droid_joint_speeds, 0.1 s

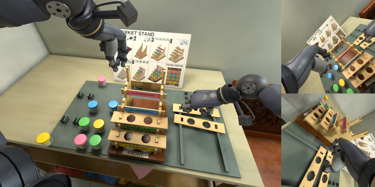R joints 80 38 -87 97 102 -54 -49, 518 -50 907, 17 3 -98, -15 99 0, 26, tips 16 19 107, 16 76 107, 6 44 74, -10 40 66, -21 39 59. L joints 139 64 -105 132 -90 83 -112, 418 221 1140, 0 0 -100, -100 -1 0, 13, tips 14 -33 124, 24 -61 125, 6 -61 125, -10 -40 66, -22 -39 59. Torso joints 661. Base. Head 22 46. Camera 125 30 1374, 64 26 -72, 38 -93 0

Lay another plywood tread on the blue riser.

[-0.30, 0.06, 0.05, -0.35, 0.09, 0.04, -0.55, 0.73, 0.000, 0.000, 0.000, 0.000, 0.000, 0.000, 0.000, 0.000, 0.000, 0.000, 0.000, 0.000, 0.000, 0.000, 0.000, 0.00, 0.00, 0.00, 0.00, 0.00, 0.00, 0.00, 0.86, 0.000, 0.000, 0.000, 0.000, 0.000, 0.000, 0.000, 0.000, 0.000, 0.000, 0.000, 0.000, 0.000, 0.000, 0.000, 0.000, 0.000, 0.000, 0.00, 0.00, 0.00]
